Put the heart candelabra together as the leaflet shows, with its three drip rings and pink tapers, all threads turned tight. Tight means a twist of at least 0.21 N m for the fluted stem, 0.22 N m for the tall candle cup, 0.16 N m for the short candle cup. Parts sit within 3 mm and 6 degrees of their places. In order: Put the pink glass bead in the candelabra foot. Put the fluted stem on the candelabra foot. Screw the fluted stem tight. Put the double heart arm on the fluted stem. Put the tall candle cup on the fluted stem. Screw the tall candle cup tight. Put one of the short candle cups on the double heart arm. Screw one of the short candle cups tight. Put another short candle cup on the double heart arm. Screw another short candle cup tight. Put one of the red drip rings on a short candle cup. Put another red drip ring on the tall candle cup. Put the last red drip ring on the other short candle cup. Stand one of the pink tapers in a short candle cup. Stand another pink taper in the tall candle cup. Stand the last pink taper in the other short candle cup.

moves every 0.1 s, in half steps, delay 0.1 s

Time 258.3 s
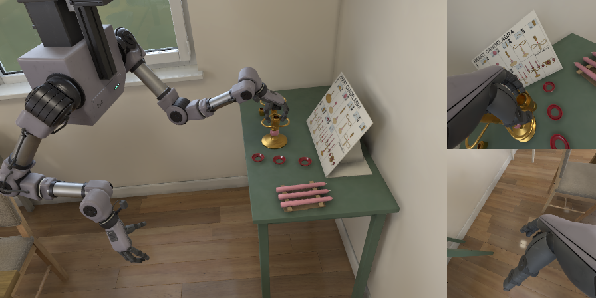C538 R405740436548576544505548413096t515488623i526605624m505606625r484606622l460602603e302681463 L533704553500600498404499473041t515481624i523426625m505425625r489460566l473462560e435686557

L501500497504400502500
L502500499503400501500
L502498499503400501500
L502498499504398502500
L502498499504402502500
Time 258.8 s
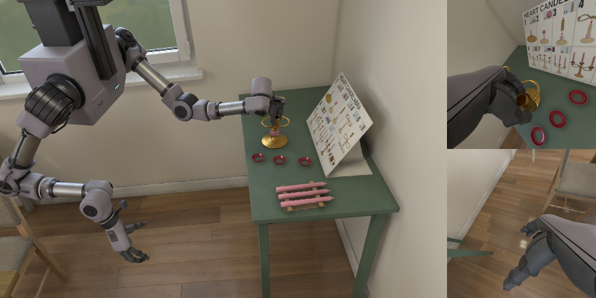C538 R405740436548576544505548413096t515488623i526605624m505606625r484606622l460602603e302681463 L533704553500600498464499407041t515481624i523426625m505425625r489460566l473462560e444675545

L499496503503436501500
hold
hold
hold
hold
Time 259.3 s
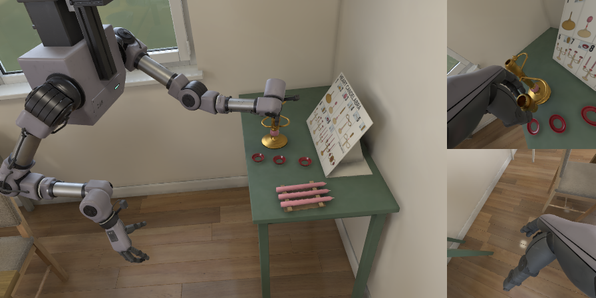C538 R405740436548576544505548413096t515488623i526605624m505606625r484606622l460602603e302681463 L533703553500600500501500400041t515481624i523426625m505425625r489460566l473462560e454662543

hold
L500502500t500497500i500502500m500503500
L502502499499504503500t500495500i500504500m500505500
L502502499499506503500t500495500
L502500499500510500500t500495500i500504500m500505500
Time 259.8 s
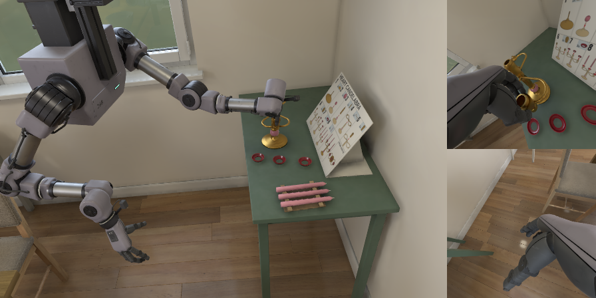C538 R405740436548576544505548413096t515488623i526605624m505606625r484606622l460602603e302681463 L534704553499600500499500400035t515478625i523428625m505429625r489460566l473462560e454662543

L500500500499514498500t500501499i500504500m500505500
L498500501500518500500i500501500m500499500
L500500500500532500500t500494499m500501499
L501500497500548500500t501488499i500501500m500503499r500500498l500500498
L499502498500568500500t501487498i500505499m500505498r500500497
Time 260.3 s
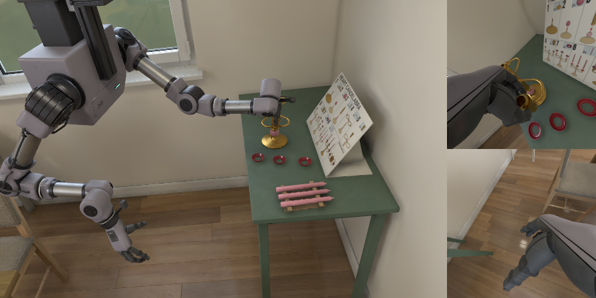C538 R405740436548576544505548413096t515488623i526605624m505606625r484606622l460602603e302681463 L534704553499600499478499402032t515477624i523430625m505431625r489460566l473462560e450667544

L498502501499584498500r500500497l500500497
L498502501499592498500i499507498m500507498r500500497
L499502503500596500500t500490498r500500497l500500498
L501500502500596500500r500500497l500500498
L500500500499594498500
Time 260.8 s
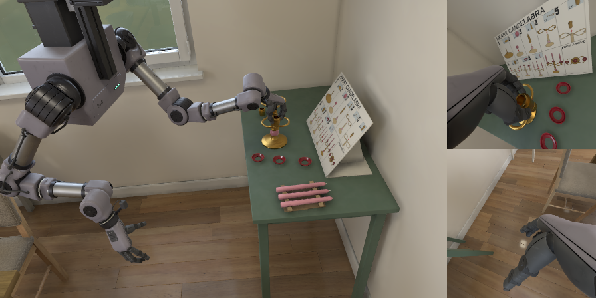C538 R405740436548576545505548413096t515488623i526605624m505606625r484606622l460602603e302681463 L534704553499600500415499448030t516475624i523430625m505432625r489460561l473462556e438682549

L500500500499596498500i500505499m500505498r500499497l500500498
L500500500498594501500
L500500500498596501500t499489497r500499498l500499498
L500500500497594499500
L500500500497596499500m500505499r500499499l500499498
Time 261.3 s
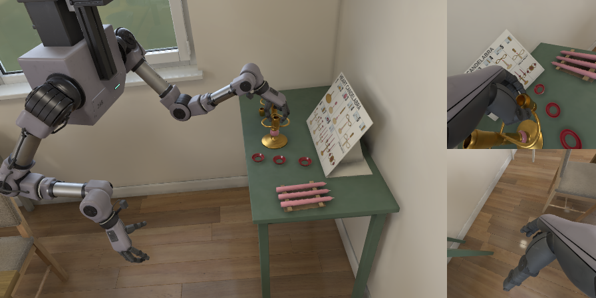C538 R405740436548575545505548413096t515488623i526605624m505606625r484606622l460602603e302681463 L534704553499600501405499532030t515475624i523430625m505432625r488459557l473462553e437687564

L500500500497596502500
L500500500497598502500
L501500502497596502500t500489498r500499499l500499499
L500500500498596501500
L500500500498592501500
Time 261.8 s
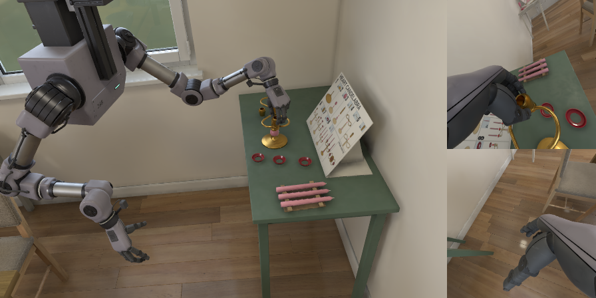C538 R405740436548575545505548413096t515488623i526605624m505606625r484606622l460602603e302681463 L534704553500600501465499594030t515475624i523430625m505432625r488457556l472461551e449677578

L502500499498584504500
L502500499499578503500
L500498500498560501500
L499498498498530501500
L499498498501510502500
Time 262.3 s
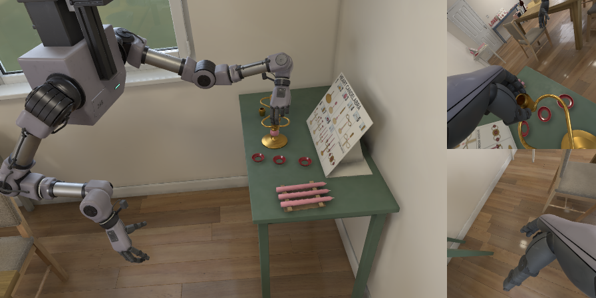C538 R405740436548576544505548413096t515488623i526605624m505606625r484606622l460602603e302681463 L534704553500600499531501595030t515475624i523430625m505432625r488457556l472460551e465655572

hold
L499500498
hold
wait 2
L498500497
hold
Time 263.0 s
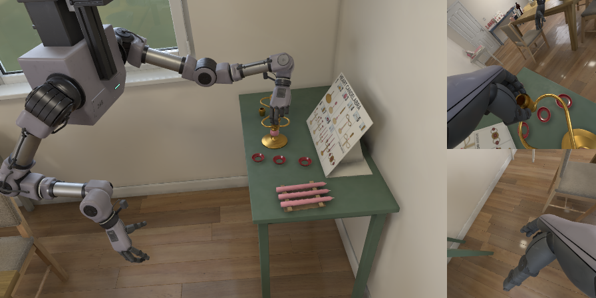C538 R405740436548576544505548413096t515488623i526605624m505606625r484606622l460602603e302681463 L534704553500600500533500595030t515476624i523430625m505432625r488457556l472460551e466653571

L499500498
hold
Lt500490498i500504500m500504499
L499500498500498500500t500496500i500501500m500501500
L499500498500496500500t500501500i500499500m500499500
L499500498498488501500
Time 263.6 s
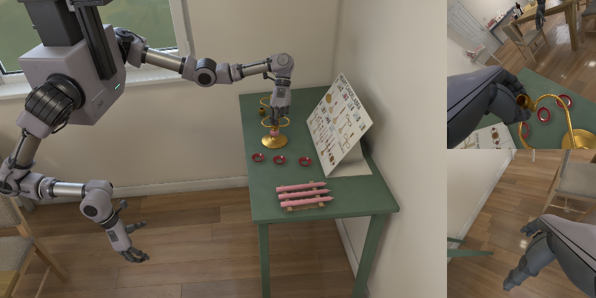C538 R405740436548575545505548413096t515488623i526605624m505606625r484606622l460602603e302681463 L534704553500600500532500595031t515476625i522431625m505432625r488457556l472460551e466653571

L500500500498478501500i500499500m500499500
L500502500500450500500t500500499i500499500m500499500
L500502500502422499500t500502500i500497500m500497500
L496502501500404500500t500503500i500497500m500496500
L497500499500400500500i500498500
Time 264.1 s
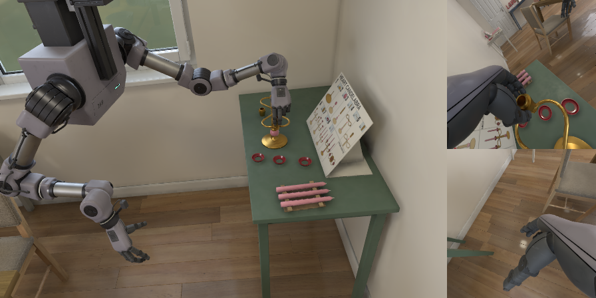C538 R405740436548576545505548413096t515488623i526605624m505606625r484606622l460602603e302681463 L534704552500600501496499600035t514479624i523429625m505430625r488457556l472460551e457667576

L500500500500398500500t501502500i500499500m500497500r500502504l500501504
L502500499500400500500t501501500i500499500r500501505
L500502500500398500500r500500506l500501505
L500502500502398499500i500499500r500501506l500501505
L500500500503400498500
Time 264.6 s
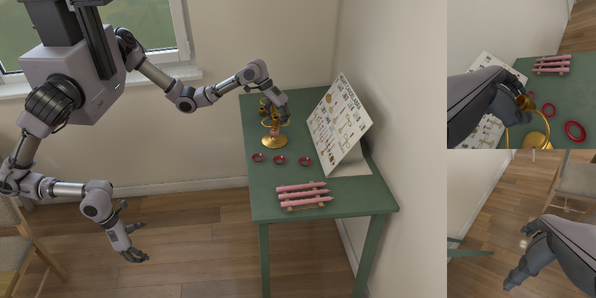C538 R405740436548576544505548413096t515488623i526605624m505606625r484606622l460602603e302681463 L533704552498600499417499556041t515482624i523426625m505425625r488458561l473461555e441685572

L502498499503398498500r500501503l500501503
L502500499503398501500
L502500499503398501500t500499500
L502500499503400501500
L500500500504400502500
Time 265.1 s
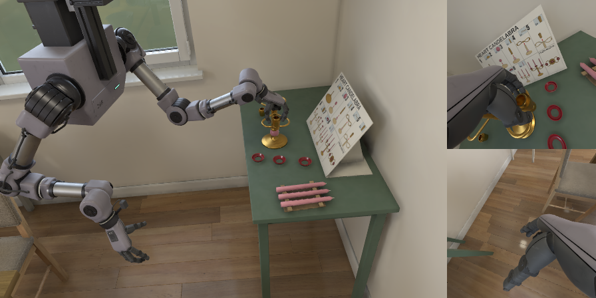C538 R405740436548576544505548413096t515488623i526605624m505606625r484606622l460602603e302681463 L533704552499600498406499466042t515482624i523425625m505425625r489459565l473463559e436685553

L500500500504398502500
L502498499506396501500
L502498499503398501500
L500498500503400501500
L499496503504432502500
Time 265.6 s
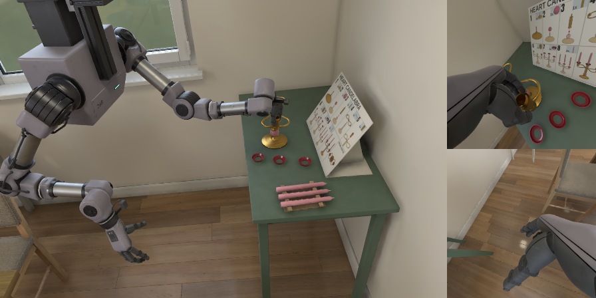C538 R405740436548576544505548413096t515488623i526605624m505606625r484606622l460602603e302681463 L534704552500600499472499404041t515481624i523425625m505425625r489459565l473463559e448671544

hold
hold
L497502499500500500500
hold
Lt500499500m500501500
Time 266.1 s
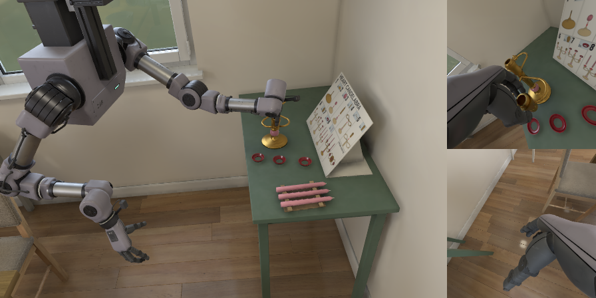C538 R405740436548576544505548413096t515488623i526605624m505606625r484606622l460602603e302681463 L533704553499600500502500400041t515481624i523425625m505425625r489459565l473463559e454661543

L502500499500502500500t500495500i500504500m500504500
L503500501499504498500m500505500
L503500501499506498500t500495500i500504500m500505500
L500502500500508500500t500496500i500504500m500505500
L500502500500512500500t500501500i500504500m500499500
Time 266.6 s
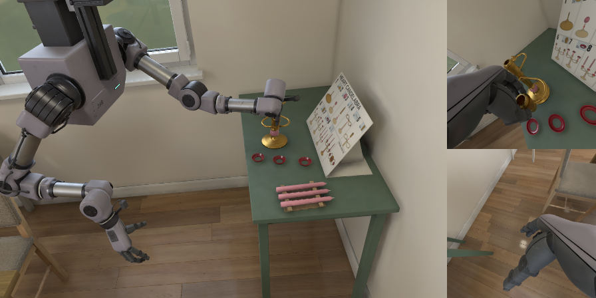C538 R405740436548576544505548413096t515488623i526605624m505606625r484606622l460602603e302681463 L534704553500600500499500400033t515477625i523429625m505430625r489459565l473463559e454662543

L500500500500518500500t500498500i500501500m500501500
L500500500500530500500t500493499i500501500m500503499l500500499
L499502498500544500500t500490498i500502499m500505499r500500497l500500497
L500502500500564500500i500503499
L498502501500584500500t500490498i500505499m500506499r500500497l500500497
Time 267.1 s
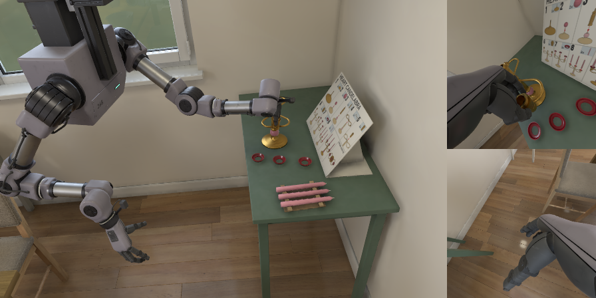C538 R405740436548576544505548413096t515488623i526605624m505606625r484606622l460602603e302681463 L534704552500600500476500403031t516476625i523430625m505430625r489459565l473463558e449669544

L498500501500592500500t500489498i500506499m500506498r500500497l500500498
L500500500499594498500t500488497m500507498l500500498
L500500500499594498500i500506499r500500497l500500498
L500500500499596498500r500499497l500499498
L501500502500596500500l500499498
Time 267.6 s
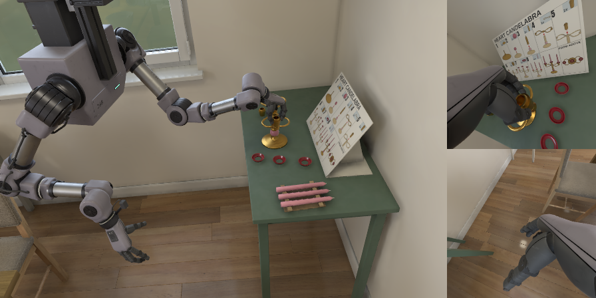C538 R405740436548576545505548413096t515488623i526605624m505606625r484606622l460602603e302681463 L534704552500600500412500452030t515476624i523430625m505431625r489459560l473463554e436683550

L500500500500594500500
L500500500499596498500m500506498r500499498l500499498
L500500500497594499500
L500500500498594501500
L502500499498596501500
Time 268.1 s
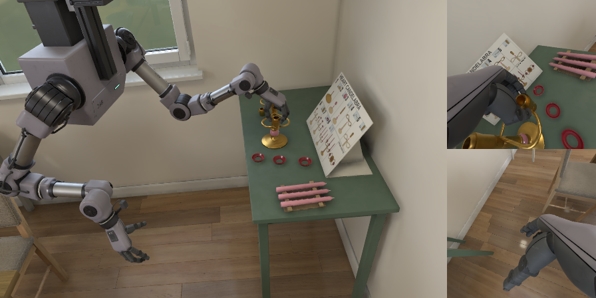C538 R405740436548575545505548413096t515488623i526605624m505606625r484606622l460602603e302681463 L534704553501600501407500537030t515476624i522431625m505431625r488458556l473461551e437687567

L502500499498596501500l500499500
L500500500498596501500
L502500499499594503500
L502500499499594503500
L500498500498592504500
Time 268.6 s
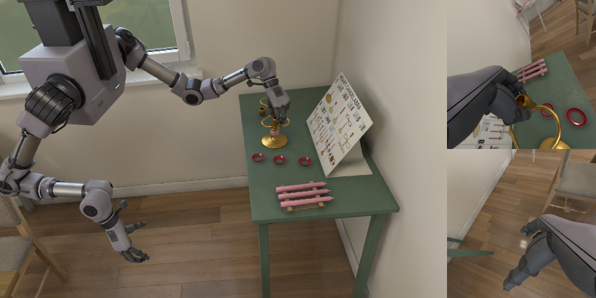C538 R405740436548575545505548413096t515488623i526605624m505606625r484606622l460602603e302681463 L534704553501600501468499595030t515476624i522431625m505432625r488458556l472460551e451675577

L500498500498582501500
L500498500498566501500
L499498498501536502500
L499498498501512502500
hold
